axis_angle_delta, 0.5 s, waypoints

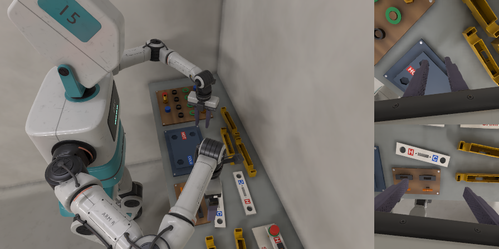R 426 -217 167, 0 0 -100, 0 -100 0, 128. L 471 210 78, 0 0 -100, 89 -45 0, 38. Base. Camera 325 -643 991, 6 68 -73, 99 -10 -2

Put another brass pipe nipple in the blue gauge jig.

right position: 0.0 0.0 0.0; rotation: -0.99 0.07 -0.07 0.1
left position: 3.0 15.6 -1.0; rotation: 0.87 -0.31 0.39 0.1
